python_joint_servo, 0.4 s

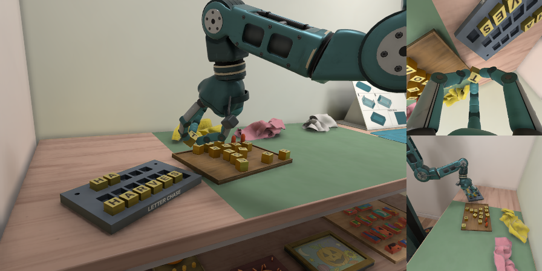R joints -7 6 102 -14 -112 -18, 489 23 100, 57 4 -82, 74 40 54, 21, tips 0 -17 151, 18 10 152, -16 9 153. Torso joints 777. Camera 109 419 248, 64 -72 -26, -73 -68 6
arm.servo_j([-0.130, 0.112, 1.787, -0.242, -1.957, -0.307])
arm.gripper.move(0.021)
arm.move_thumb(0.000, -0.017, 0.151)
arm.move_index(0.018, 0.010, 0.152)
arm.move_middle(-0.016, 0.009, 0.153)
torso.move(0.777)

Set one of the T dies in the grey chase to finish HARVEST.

arm.servo_j([-0.213, 0.132, 1.755, -0.419, -1.959, -0.555])
arm.gripper.move(0.006)
arm.move_thumb(0.000, -0.013, 0.150)
arm.move_index(0.004, 0.004, 0.146)
arm.move_middle(-0.002, 0.006, 0.147)
